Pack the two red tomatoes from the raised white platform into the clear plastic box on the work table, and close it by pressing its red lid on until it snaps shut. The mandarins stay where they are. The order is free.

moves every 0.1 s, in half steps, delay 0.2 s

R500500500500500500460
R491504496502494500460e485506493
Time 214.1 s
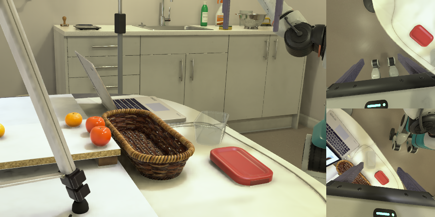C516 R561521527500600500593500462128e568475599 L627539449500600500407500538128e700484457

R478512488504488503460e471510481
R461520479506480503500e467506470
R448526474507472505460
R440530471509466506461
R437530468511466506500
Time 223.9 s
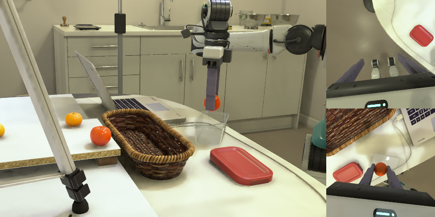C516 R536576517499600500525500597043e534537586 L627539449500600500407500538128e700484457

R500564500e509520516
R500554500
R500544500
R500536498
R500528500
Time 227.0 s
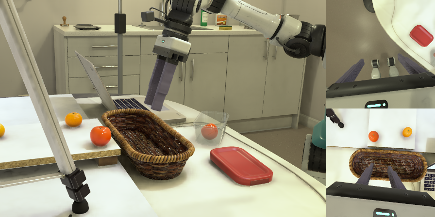C516 R493567480471595485466504594053e536499561 L627539449500600500407500538128e700484457

R430500440495474515500
R445500455496480513500
R464502473496488509500
R482502489
R492502497
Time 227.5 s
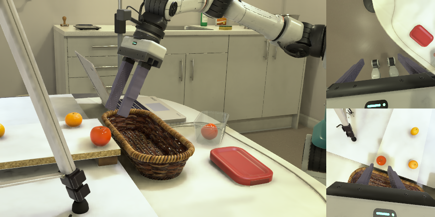C516 R474566463464589474443501582053e537502545 L627539449500600500407500538128e700484457

R498502502500500502500
hold
hold
hold
hold
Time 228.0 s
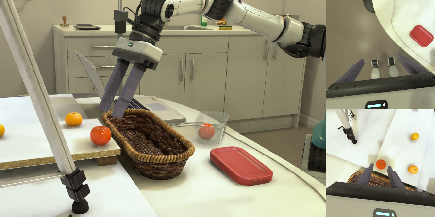C516 R471566462462588472441500581053e537503544 L627539449500600500407500538128e700484457

R492520497500500500510
R487538494
R483546491
R483542491
R484536489
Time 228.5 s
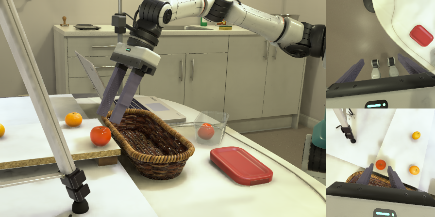C516 R470570461462588472441500581056e537505542 L627539449500600500407500538128e700484457

R486532489
R487528492
R491522492e506506481
R495512495
hold
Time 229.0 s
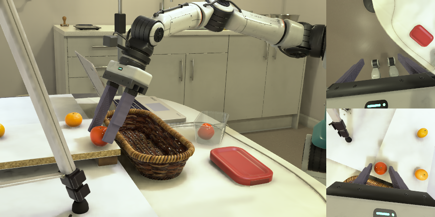C516 R466580458462588472441500581063e537511536 L627539449500600500407500538128e700484457

hold
hold
R500500500500500500497
hold
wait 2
R500500502500500500497
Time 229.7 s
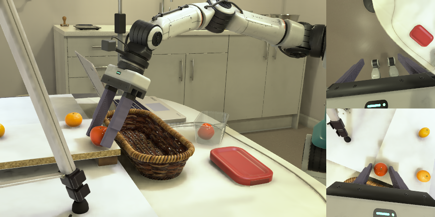C516 R465582458462588472441500581063e537511535 L627539449500600500407500538128e700484457

hold
R500500500500500500497
hold
R500500498500500500497
R500500500
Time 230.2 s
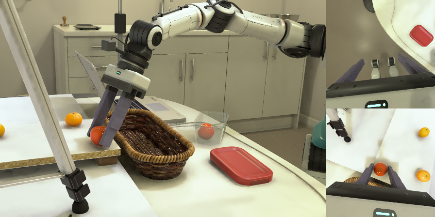C516 R465582458462588472441500581055e537511535 L627539449500600500407500538128e700484457

R500500500500500500497
hold
R500500500500500500497
hold
R500500500500500500497
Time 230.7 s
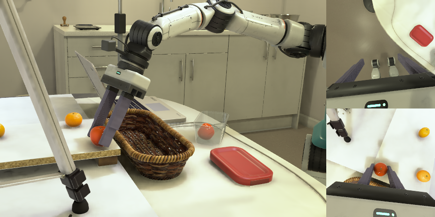C516 R465582458462588472441500581047e537512535 L627539449500600500407500538128e700484457

hold
R500500500500500500497
hold
R500500500500500500497
hold
R500500500500500500497
R503486505
R508462510500500500497
R524442525500504498500
R547438545501510492497
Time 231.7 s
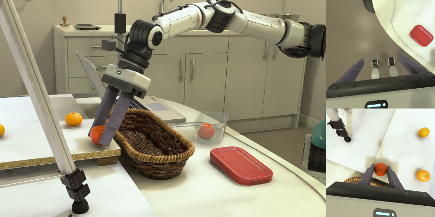C516 R465581458462588472441500581046e537511535 L626539449500600500407500538128e700484457

R564456564502518488500
R574482576503526484500
R581502582503530482500
R583508582505530483497
R582508584506530481500
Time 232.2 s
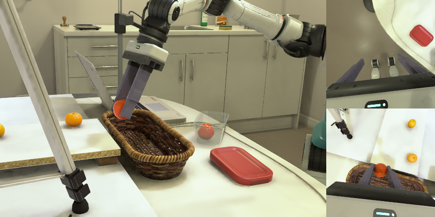C516 R479569471465591477452503588046e537500553 L627539449500600500407500538128e700484457

R582508584506530481500
R584508584506530481500
R585508582506530481500e500530567
R581508582506530481500
R577506577506530481500
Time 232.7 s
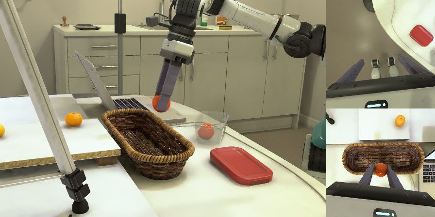C516 R501570494476596489479506598046e536502574 L627539449500600500407500538128e700484457

R571506570505526483500e489610539
R559506555504520487500e487640514
R547508543504514489500e494626491
R539508542506514491500e504574503
R539506542503514492497e509526516
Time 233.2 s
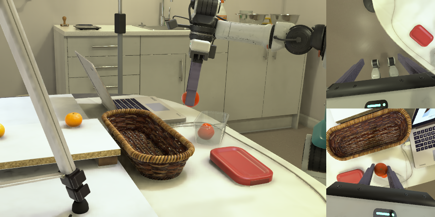C516 R521572512488599495504506600046e534529587 L627539449500600500407500538128e700484457

R538508539504514491500e511504530
R536508535504512491500e511498530
R536506535503512492500e511498526
R536506535503512492500e513500531
R533508532503510494500e513502529
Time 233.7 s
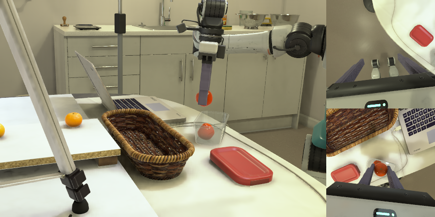C516 R531574522495600498516503599046e536540591 L627539449500600500407500538128e700484457

R527508529503508494500e512504523
R519504520501506496500e510502514
hold
R500500500500500498500
hold
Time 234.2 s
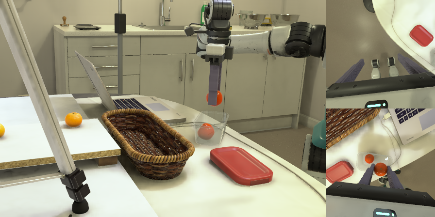C516 R539575530499600500525501597046e540541598 L627539449500600500407500538128e700484457

R500500500
hold
R500520500
R500544500
R500560500
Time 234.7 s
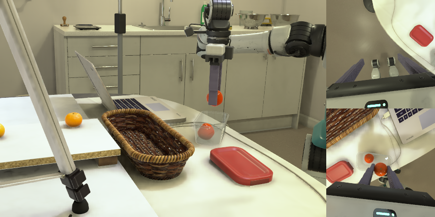C516 R539575530500600500525500597046e540541598 L627539449500600500407500538128e700484457

R500566500
R500558500
R500546500
R500536500
R500530500e504498509
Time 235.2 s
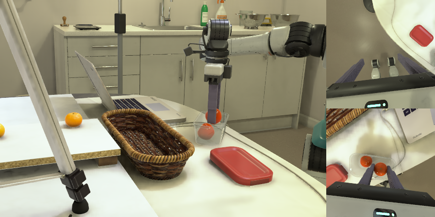C516 R539591530500600500525500597046e543545602 L627539449500600500407500538128e700484457

R500518500
hold
hold
hold
R500500500500500500510
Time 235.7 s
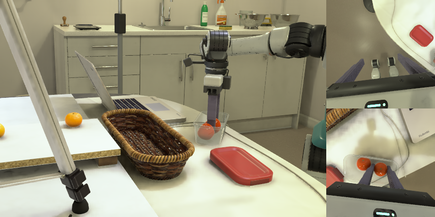C516 R539597530500600500525500597046e544545604 L627539449500600500407500538128e700484457

hold
hold
hold
hold
hold
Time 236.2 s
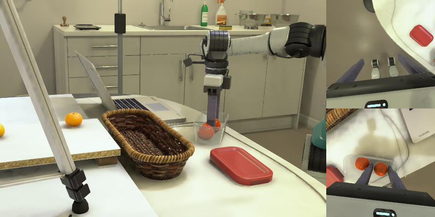C516 R539597530500600500525500597056e544545604 L627539449500600500407500538128e700484457

hold
hold
R500474500
R500444500
R501420496500504500500
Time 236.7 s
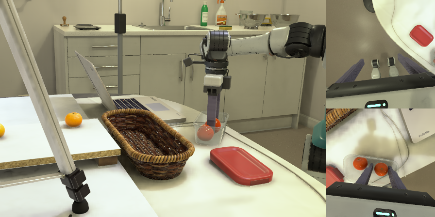C516 R539597530500600500525500597056e544545604 L627539449500600500407500538128e700484457

R502410488502510500500
R506424465502522500500
R508448443502532500500
R512476425502536500500
R515498417502538502500
